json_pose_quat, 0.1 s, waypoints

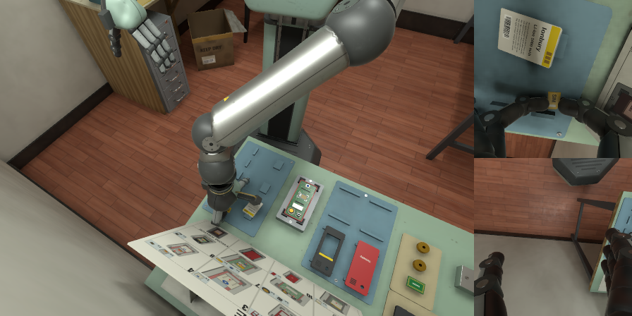R 401 -291 286, 0 0 -100, 0 100 0, 126, tips 0 -75 145, 23 74 147, 0 74 147, -23 74 147. L 604 0 0, 0 0 -100, 100 -3 0, 9, tips 0 15 128, 23 -101 130, 0 -12 130, -23 -101 131. Base. Camera 825 151 660, -49 -23 -84, -36 93 -5
{"right": {"position": [0.401, -0.291, 0.286], "rotation": [0.001, 0.000, -1.000, -0.001], "gripper": 0.126, "thumb": [0.000, -0.075, 0.145], "index": [0.023, 0.074, 0.147], "middle": [0.000, 0.074, 0.147], "ring": [-0.023, 0.074, 0.147]}, "left": {"position": [0.604, 0.000, 0.000], "rotation": [0.000, 0.717, 0.697, 0.001], "gripper": 0.009, "thumb": [0.000, 0.015, 0.128], "index": [0.023, -0.101, 0.130], "middle": [0.000, -0.012, 0.130], "ring": [-0.023, -0.101, 0.131]}, "base": [0.000, 0.000, 0.000]}

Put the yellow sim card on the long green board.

{"right": {"position": [0.401, -0.290, 0.286], "rotation": [0.000, 0.000, -1.000, 0.000]}, "left": {"position": [0.603, 0.000, -0.002], "rotation": [0.001, 0.717, 0.697, 0.003], "gripper": 0.007, "index": [0.023, -0.097, 0.133], "middle": [0.000, -0.011, 0.129], "ring": [-0.023, -0.100, 0.132]}, "base": [0.000, 0.001, 0.000]}
